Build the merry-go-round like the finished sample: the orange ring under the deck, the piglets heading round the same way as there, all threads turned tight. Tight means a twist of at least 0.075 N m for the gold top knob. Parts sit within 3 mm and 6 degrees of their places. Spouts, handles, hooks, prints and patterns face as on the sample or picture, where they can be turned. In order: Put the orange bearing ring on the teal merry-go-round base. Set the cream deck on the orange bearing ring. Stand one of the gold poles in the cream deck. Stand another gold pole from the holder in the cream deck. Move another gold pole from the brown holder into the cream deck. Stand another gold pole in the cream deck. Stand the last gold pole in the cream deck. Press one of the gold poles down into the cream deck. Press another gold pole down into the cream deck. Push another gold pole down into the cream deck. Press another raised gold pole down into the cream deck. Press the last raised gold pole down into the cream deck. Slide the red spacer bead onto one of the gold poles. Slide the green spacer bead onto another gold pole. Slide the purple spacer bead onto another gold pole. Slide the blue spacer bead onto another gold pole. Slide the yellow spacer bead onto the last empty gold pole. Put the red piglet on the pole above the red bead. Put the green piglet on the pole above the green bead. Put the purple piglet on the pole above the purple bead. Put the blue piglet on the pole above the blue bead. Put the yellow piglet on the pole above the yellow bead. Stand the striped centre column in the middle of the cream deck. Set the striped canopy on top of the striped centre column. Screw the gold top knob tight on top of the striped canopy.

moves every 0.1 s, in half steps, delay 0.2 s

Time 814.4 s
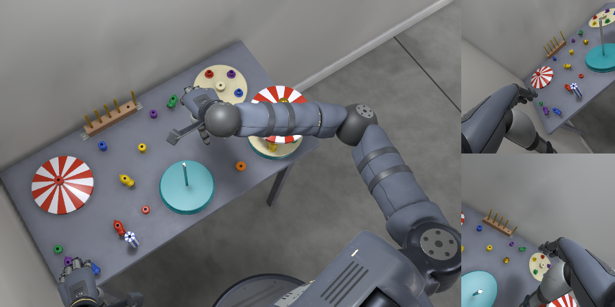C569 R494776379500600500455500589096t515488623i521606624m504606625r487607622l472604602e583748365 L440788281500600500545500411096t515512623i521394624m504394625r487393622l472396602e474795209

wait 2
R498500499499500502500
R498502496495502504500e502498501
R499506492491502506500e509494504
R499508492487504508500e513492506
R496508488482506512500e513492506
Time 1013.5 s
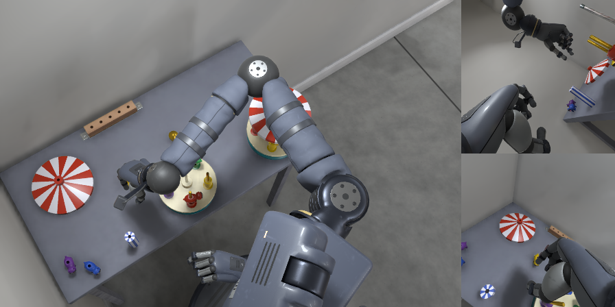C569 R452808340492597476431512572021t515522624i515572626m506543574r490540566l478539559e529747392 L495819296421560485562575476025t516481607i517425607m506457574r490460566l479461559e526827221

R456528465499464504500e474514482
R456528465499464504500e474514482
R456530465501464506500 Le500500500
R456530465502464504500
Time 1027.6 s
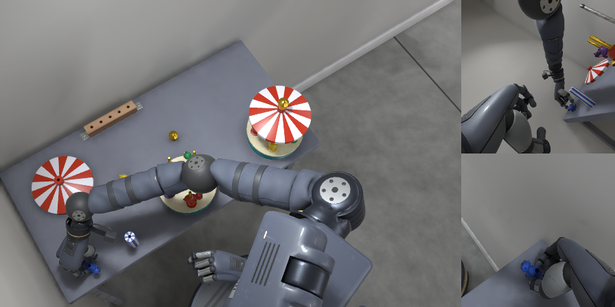C569 R422846301518598489446500416009t515529624i515564625m506543569r490540561l479540555e498781346 L495819296421560485562575476025t516481607i517425607m506457574r490460566l479461559e526827221

R502480501500502500500m500500497r500501497l500500498e502486518
R504462508500504500500
R513458519500514500500m500500497r500501498l500501499
R523464531500524500500
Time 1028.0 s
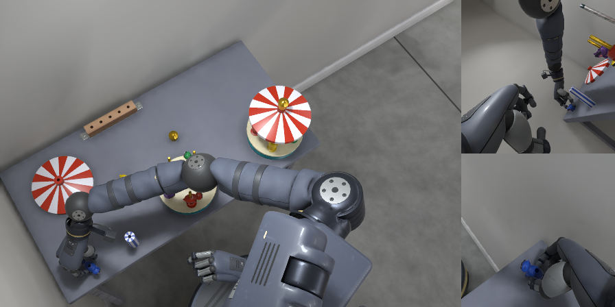C569 R422844301518598489445500416009t515529624i515564625m506544566r490541558l479540553e498780348 L494819296421560485562575476025t516481607i517425607m506457574r490460566l479461559e526827221

R530466538500528500500
R531464539500530500500m500501499r499501499l500501499
R534464539500532500500e540466575
R534464539498532499500e540460568
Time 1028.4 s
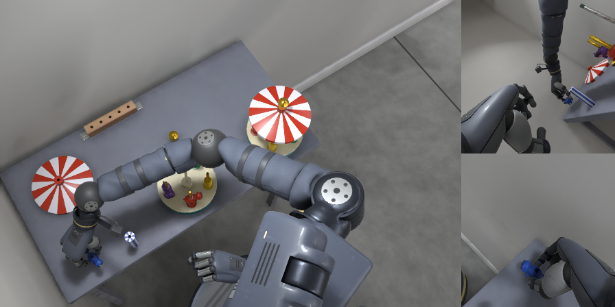C569 R426836307516598487434500425009t515529624i515564625m506544564r490541557l478541552e504776363 L495819296421560485562575476025t516481607i517425607m506457574r490460566l479461559e526827221

R533462543498534499500
R535460547501536498500
R538458546501536498500
R538458546500536497500
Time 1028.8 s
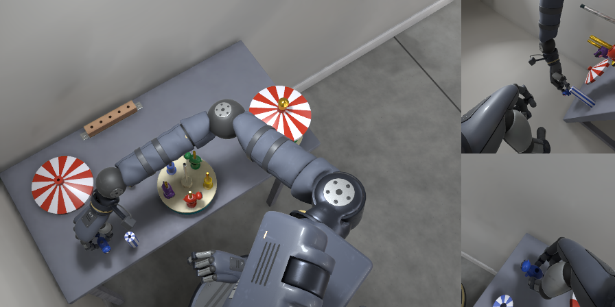C569 R432829314512598483419500441010t515529624i515564625m506544563r490542556l478542551e514768379 L495819296421560485562575476025t516481607i517425607m506457574r490460566l479461559e526827221

R538460546498538499500
R537464548501538498500
R539466549501536498500
R539468549500536497500e551470531
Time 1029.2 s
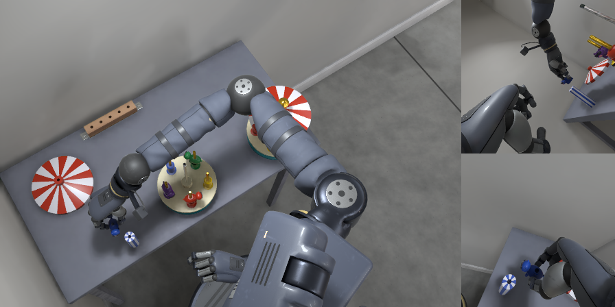C569 R441819326507598481405501469010t515529624i515564625m506544563r490542556l478542551e525759390 L495819296421560485562575476025t516481607i517425607m506457574r490460566l479461559e526827221

R540472550498538499500
R542474552500538500500
R544478553501536498500
R542482554500536497500t500515495m500501500r500501500
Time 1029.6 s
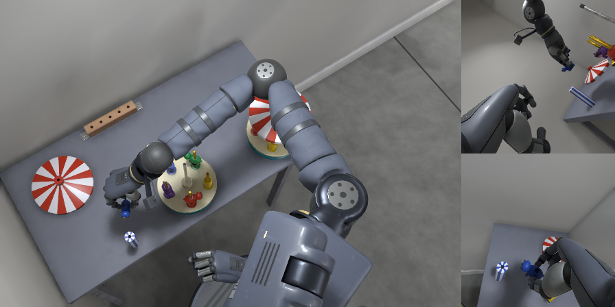C569 R450812336502598479400501496010t515529624i515564625m506544563r490542556l478542551e537754397 L494819296421560485562575476025t516481607i517425607m506457574r490460566l479461559e526827221

R542484554500536497500
R542486554501536498500
R544488555501538498500e552488512
R544488555498538499500
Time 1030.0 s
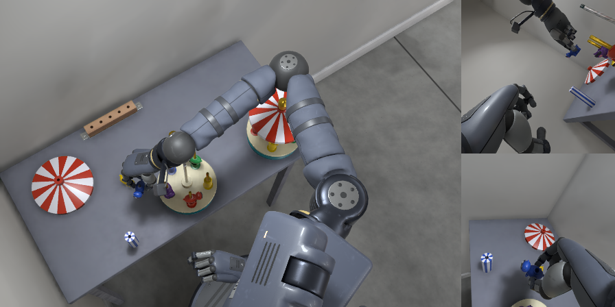C569 R459808348497598479403502523010t515529624i515564625m506545563r490543556l478542551e549753401 L495819296421560485562575476025t516481607i517425607m506457574r490460566l479461559e526827221

R544488555498536499500
R544490553501534498500
R536498543501530498500
R527504534501522498500
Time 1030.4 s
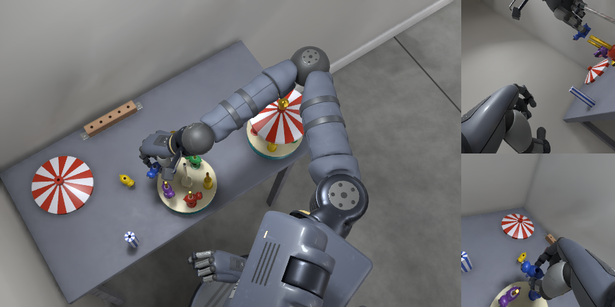C569 R467806359492598480412502547010t514529624i515564625m506545563r490543556l478542551e561751403 L495819296421560485562575476025t516481607i517425607m506457574r490460566l479461559e526827221

R517508521501514498500
R508510510500508500500
R502508504
Rt503515496
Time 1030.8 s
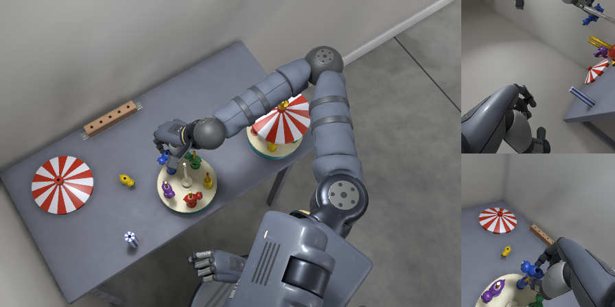C569 R475806368489598483423503564010t514529624i515564625m506545563r490543556l478542551e568752404 L495819296421560485562575476025t516481607i517425607m506457574r490460566l479461559e526827221

hold
hold
R501502498497504500500
R501506498495506504500
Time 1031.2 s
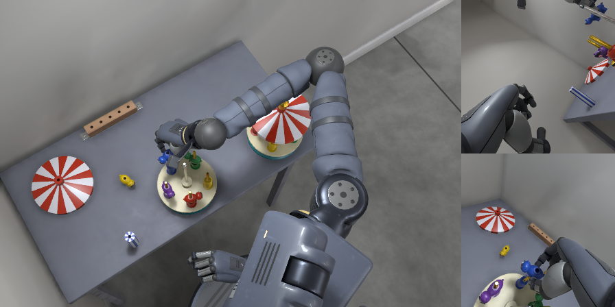C569 R475807369489598483424503565010t514529624i515564625m506545563r490543556l478542551e569752404 L495819296421560485562575476025t516481607i517425607m506457574r490460566l479461559e526827221

R501508498496504502500
R500508500
R500512500
R500516500e502502501
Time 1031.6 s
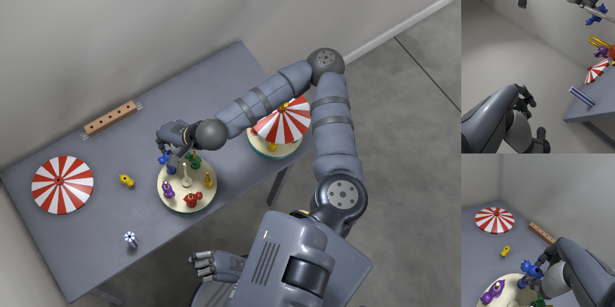C569 R475808368487597481426503567010t515529624i515564625m506545563r490543556l478542551e569753404 L495819296421560485562575476025t516481607i517425607m506457574r490460566l479461559e526827221

Re502500501
R500502500
hold
hold
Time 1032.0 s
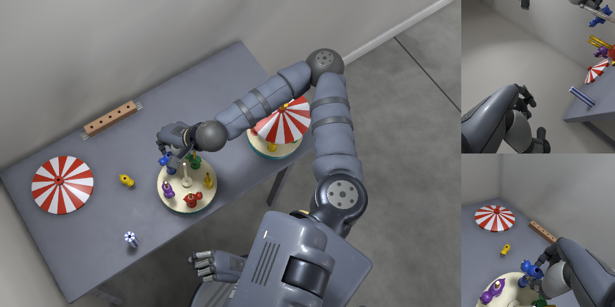C569 R475810368487597480426504567010t515529624i515564625m506545563r490543556l478542551e569754404 L495819296421560485562575476025t516481607i517425607m506457574r490460566l479461559e526827221

R500518500500498500500
R500536500500494500500
R500546500500494500500
R499548502502496501500
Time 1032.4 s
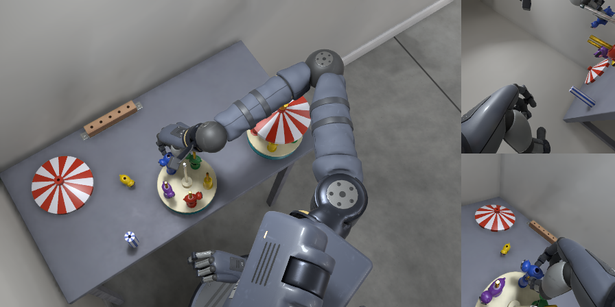C569 R475813368487597480425504566010t515529624i515564625m506545563r490543556l478542551e569755403 L495819296421560485562575476025t516481607i517425607m506457574r490460566l479461559e526827221

R500542500e498516499
R500530500t501511497i502489497e500510500
R500514500t500504499i500496499e498506499
Rt500499500i500501500
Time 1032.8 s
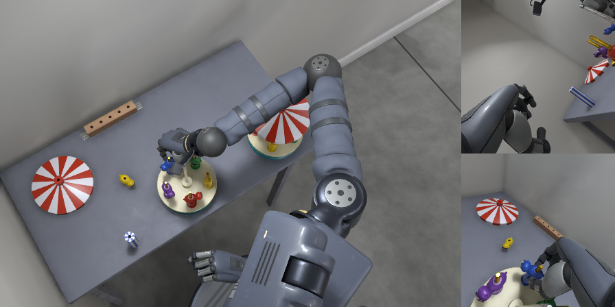C569 R475822369488597481423503564010t515529624i515564625m506545563r490543556l478542551e569759403 L495819296421560485562575476025t516481607i517425607m506457574r490460566l479461559e526827221

R500500500t500498500i500502500
Rt500497500i500503500
Rt500496500i500504500
Rt500494500i500506500m500499505r500500503l500499504
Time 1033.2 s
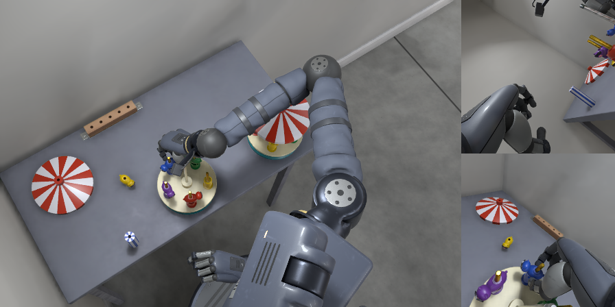C569 R475824369487597481424503564013t515527624i515566625m506545563r490543556l478542551e569760403 L495819296421560485562575476025t516481607i517425607m506457574r490460566l479461559e526827221

Rt500496500m500498507r500499504l500499503
Rm500498507r500498507l501498506
Rm500500506l501499503
Rm500500505r500500503l500500503
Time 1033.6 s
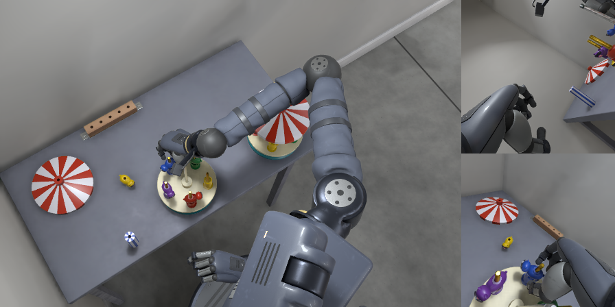C569 R475824369487597481424503564020t515522624i515571625m506544567r490542558l478541554e569760403 L495819296421560485562575476025t516481607i517425607m506457574r490460566l479461559e526827221

Rm500500502r500500502l500500502
Rm500500502r500500502
Rr500499503
Rr500500502l501500501
R500496500t500499500r500499501
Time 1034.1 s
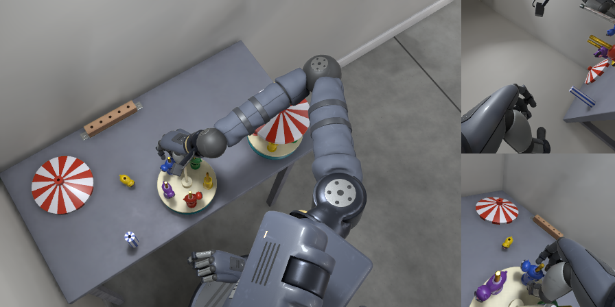C569 R475824369487597481424503564021t515522624i515572625m506543573r490541564l478540558e569760403 L495819296421560485562575476025t516481607i517425607m506457574r490460566l479461559e526827221

R500478500
R498458499500502500500t501500500
R496456495498510499500
R491462491498518496500
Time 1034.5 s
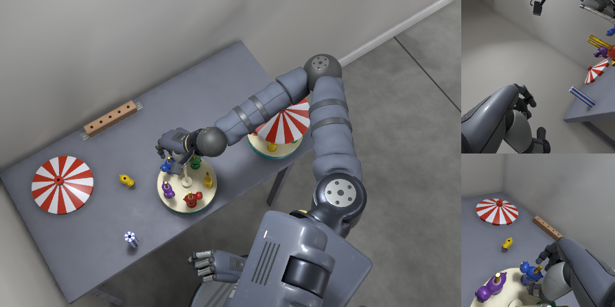C569 R475820369487597481424503564022t515521624i515572625m507543574r490540566l479540559e569759403 L495819296421560485562575476025t516481607i517425607m506457574r490460566l479461559e526827221

R488474486497524493500e457488499
R484484484497530493500e448492498
R484490484496532495500e447496495
R486490485496530495500e445494491
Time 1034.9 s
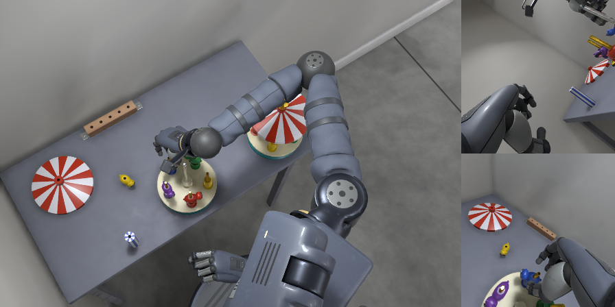C569 R473813367488597481434506575021t515521624i515572625m507543574r490540566l479540559e564756403 L495819296421560485562575476025t516481607i517425607m506457574r490460566l479461559e526827221

R485490487497530493500
R483490486499532494500
R482490485501532498500
R483494483506532502500
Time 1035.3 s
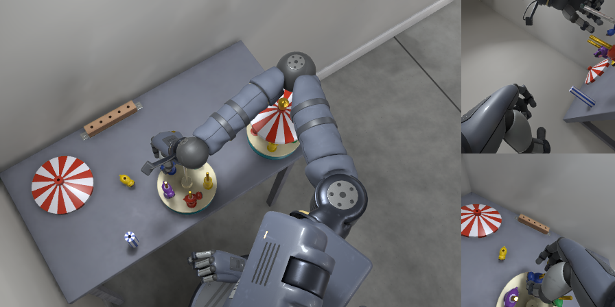C569 R471812364487597481451510587021t515521624i515572625m507543574r490540566l479540559e552755402 L495819296421560485562575476025t516481607i517425607m506457574r490460566l479461559e526827221

R483496483512532504500
R481496482515532506500
R481496482517532507500e429496465
R480498483519532508500e427478461
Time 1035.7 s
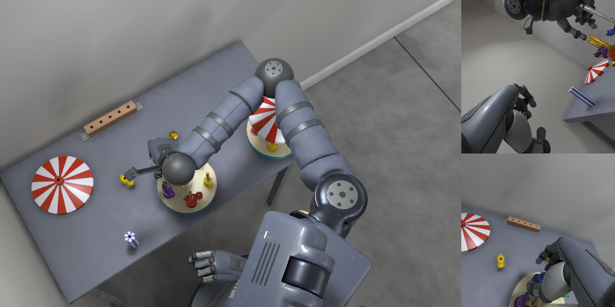C569 R466810361482598491476505597021t515521624i515572625m507543574r490540566l479540559e540756398 L495819296421560485562575476025t516481607i517425607m506457574r490460566l479461559e526827221

R482500485520530509500e430462461
R482506487519530508500e431462456
R475516494513532506500e437480453
R468530497507534505500e448510456
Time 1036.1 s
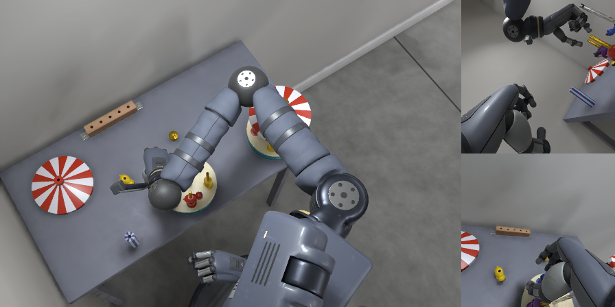C569 R462810358476596510500490599021t515521624i515572625m507543574r490540566l479540559e524752390 L495819296421560485562575476025t516481607i517425607m506457574r490460566l479461559e526827221

R462548502500536503500e457534460
R457562509498536503500
R456570513495536504500
R456572513493536503500
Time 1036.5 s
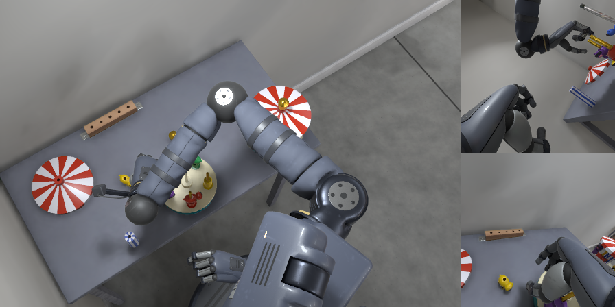C569 R454818358477595520526486596021t515521624i515572625m507543574r490540566l479540559e513753380 L495819296421560485562575476025t516481607i517425607m506457574r490460566l479461559e526827221

R458570514493534503500
R462564515495530504500
R479540509498518503500
R493512503499506502500
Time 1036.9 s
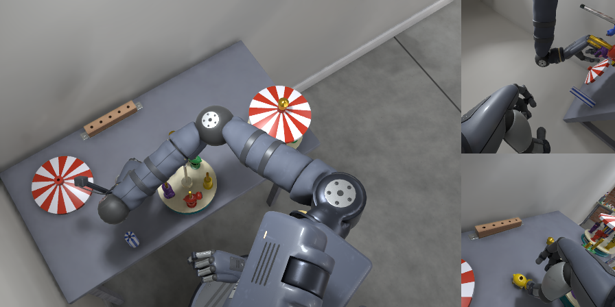C569 R445833362481596521550491586021t515521624i515572625m507543574r490540566l479540559e506765371 L495819296421560485562575476025t516481607i517425607m506457574r490460566l479461559e526827221

hold
hold
R500500500
hold
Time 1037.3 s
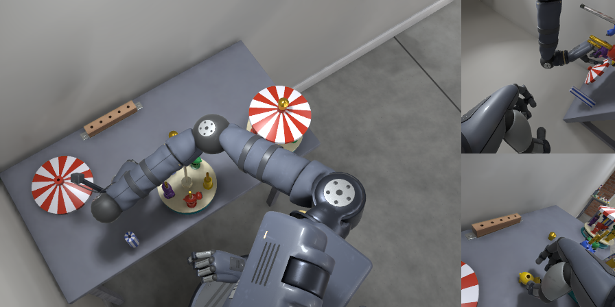C569 R443836362481596522555492583021t515521624i515572625m507543574r490540566l479540559e504769367 L495819296421560485562575476025t516481607i517425607m506457574r490460566l479461559e526827221

R497500500
hold
hold
hold
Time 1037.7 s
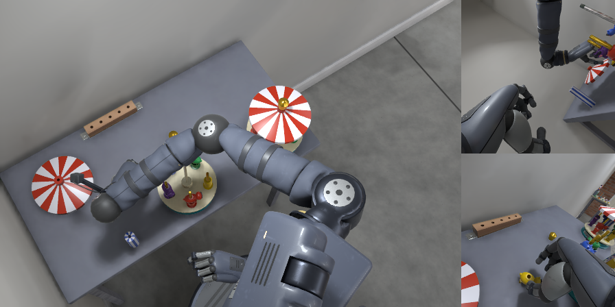C569 R443836362481596522555492583021t515521624i515572625m507543574r490540566l479540559e504769367 L495819296421560485562575476025t516481607i517425607m506457574r490460566l479461559e526827221

R493524503500506500500
R488544504497510500500e495538472
R489542502497508500500e500540476
R496526502e504526488
R500512500e502512497
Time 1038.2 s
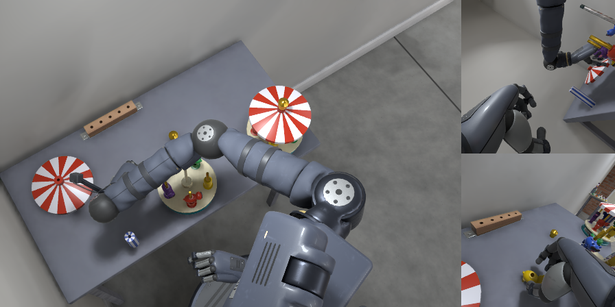C569 R442841363482596522558493581021t515521624i515572625m507543574r490540566l479540559e503773364 L495819296421560485562575476025t516481607i517425607m506457574r490460566l479461559e526827221

Re500502500
hold
hold
hold
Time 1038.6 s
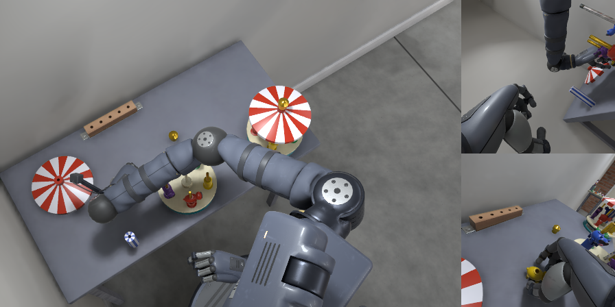C569 R441845363482596521559493580021t515521624i515572625m507543574r490540566l479540559e504777362 L495819296421560485562575476025t516481607i517425607m506457574r490460566l479461559e526827221

hold
R502498501
R503498500
hold
hold
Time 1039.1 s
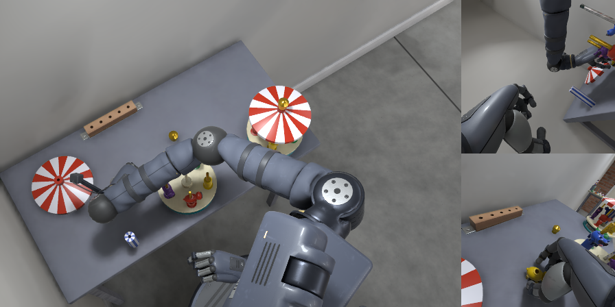C569 R441844363482596521559493580021t515521624i515572625m507543574r490540566l479540559e504776362 L495819296421560485562575476025t516481607i517425607m506457574r490460566l479461559e526827221

hold
R500508500
R502514501500498500500t500503500i500496500e505518496
Rt500504500i500495500
Ri500495500
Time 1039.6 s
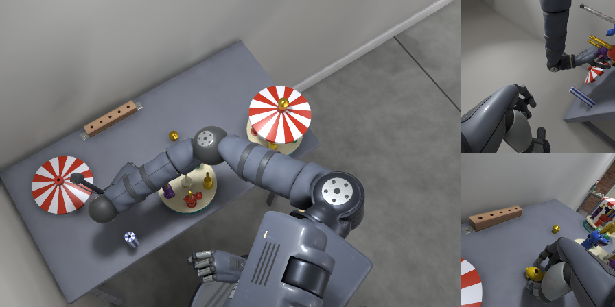C569 R442845363482596521559493580021t515521624i515572625m507543574r490540566l479540559e504777362 L495819296421560485562575476025t516481607i517425607m506457574r490460566l479461559e526827221

R500500500t500503500i500495500
Rt499503500i500495500
Rt499503500i500495500
Rt499503500i500494500
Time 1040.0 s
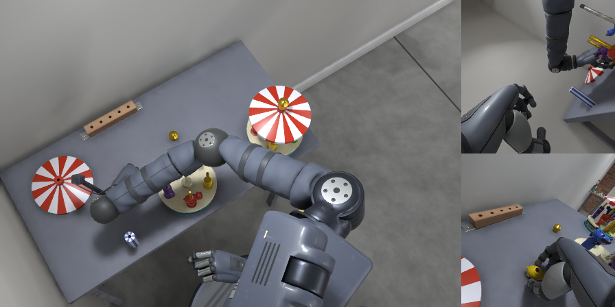C569 R442846363482596521559493581015t516525624i515567626m507543574r490540566l479540559e505779362 L495819296421560485562575476025t516481607i517425607m506457574r490460566l479461559e526827221

Rt500501500i500497499
Rt501507499i501493498m500500499r500501499l500500499
Rt502512497i502489496m500500497r500500497l500500497
Rt502515496i502487496
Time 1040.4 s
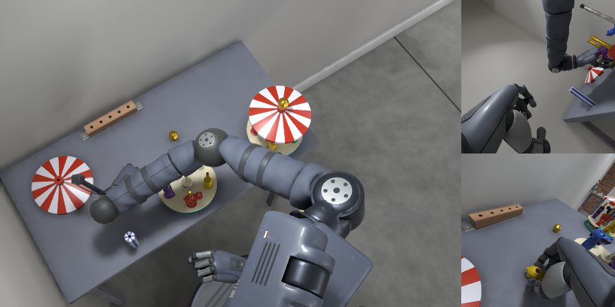C569 R442846363482596521559493581012t515527624i515564626m507544574r490540566l479540559e505779362 L495819296421560485562575476025t516481607i517425607m506457574r490460566l479461559e526827221

Rt501515496i502485496m500500497r500500497
Rt501515496m500500497r500500497l501501498
Ri502485495m500500497l501501498
Rt501516496m500500497r500500497l501501498
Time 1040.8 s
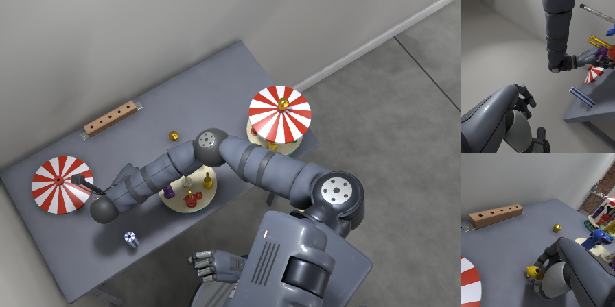C569 R442846363482596521559493581010t515528624i515562625m507544572r490540563l479540556e505779362 L495819296421560485562575476025t516481607i517425607m506457574r490460566l479461559e526827221

R500496500m500500497r500500497l500500498
R500478500m500500497l500500498
R500452500m500500497r500501497l500500498e502488514
R503426500e504474522
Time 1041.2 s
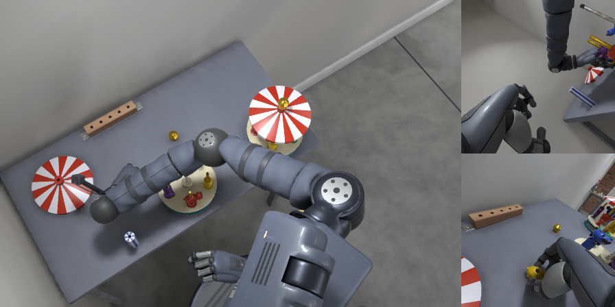C569 R442846363482596521558493581010t515528624i515562625m507544568r490540560l479541554e505779362 L495819296421560485562575476025t516481607i517425607m506457574r490460566l479461559e526827221

R507412500500498500500i503485495m500500497l500501499e504460530
R513420499500486500500
R520442499500474500500m500501498r500501499l500501499
R526458501500468500500
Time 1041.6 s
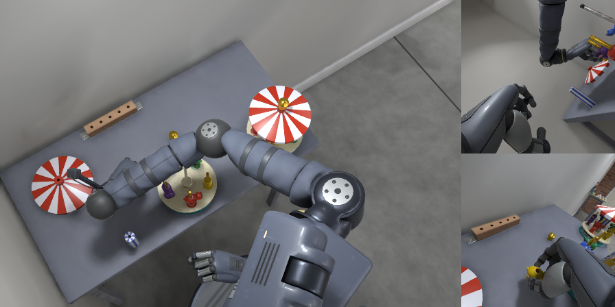C569 R442832363481596521558494581010t515528624i515562625m507544564r490541557l479541552e506773367 L495819296421560485562575476025t516481607i517425607m506457574r490460566l479461559e526827221

R529466501501468498500
R527470500501468498500r499502499
R527470497500466500500
R528470498498466499500e537470541
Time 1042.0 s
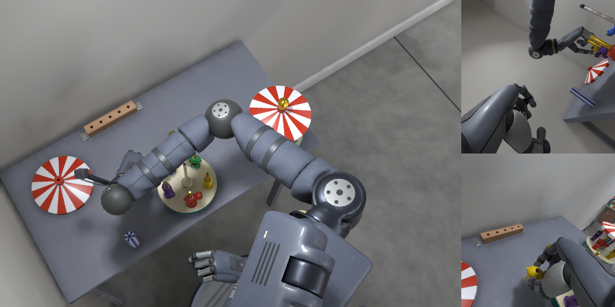C569 R447822363477596517542493591010t515528624i516562626m507545562r490542556l478542551e512767377 L495819296421560485562575476025t516481607i517425607m506457574r490460566l479461559e526827221

R530470499498468499500e538466539
R530466499500466500500
R532464500500464500500
R533464499500462500500t502516496
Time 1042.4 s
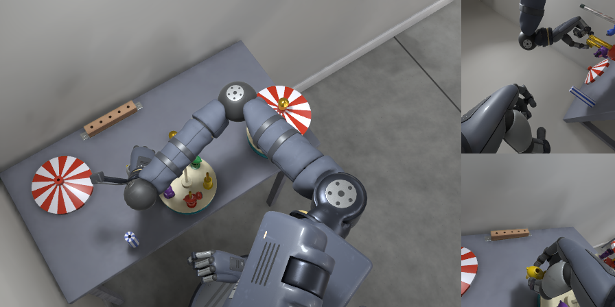C569 R453815362474596510515493599010t515528624i516562626m507545562r490543556l478542551e520761386 L495819296421560485562575476025t516481607i517425607m506457574r490460566l479461559e526827221

R533464499498462499500
R534464500498462499500
R534466500500462500500e565466533
R534466500500462500500
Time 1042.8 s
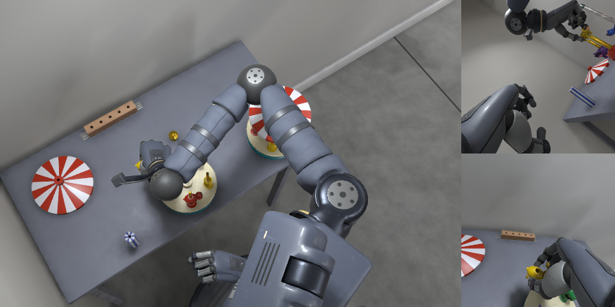C569 R460807361472596503487494599010t515528624i516562626m507545562r490543556l478542551e531754394 L495819296421560485562575476025t516481607i517425607m506457574r490460566l479461559e526827221

R534468500498462499500
R536470498498462499500t503516495e578496525
R536470498500462500500
R537472499500462500500
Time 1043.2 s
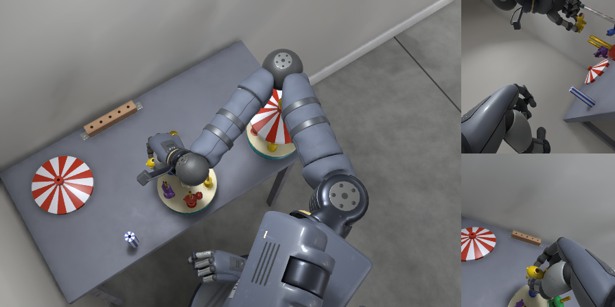C569 R468799361473596494459494591010t515528624i516562626m507545562r490543556l478542551e546748400 L495819296421560485562575476025t516481607i517425607m506457574r490460566l479461559e526827221

R540474499500462500500
R540474499500462500500
R540476499498462499500
R540476499498462499500
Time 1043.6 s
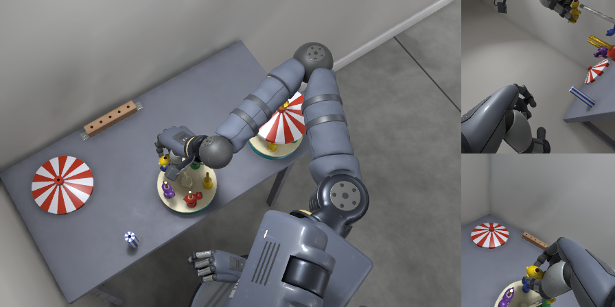C569 R476793360476596487435494576010t516528624i516562626m507545562r490543556l478542551e563747403 L495819296421560485562575476025t516481607i517425607m506457574r490460566l479461559e525826221

R541476497500460500500
R541480497500460500500
R541482497500462500500
R540484499498462499500
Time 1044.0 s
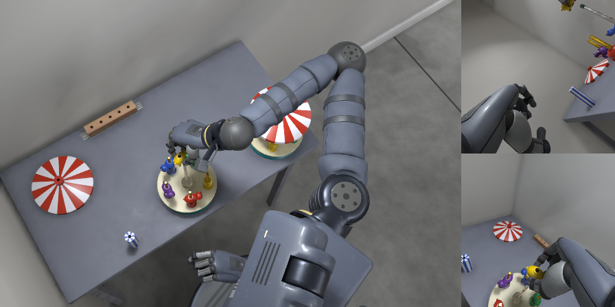C569 R485788360481596480416494554010t516528624i516562626m507545562r490543556l478542551e582746403 L495819296421560485562575476025t516481607i517425607m506457574r490460566l479461559e525826221

R537490499498462499500
R536504498500464500500
R533520499501468498500
R526546498501478498500
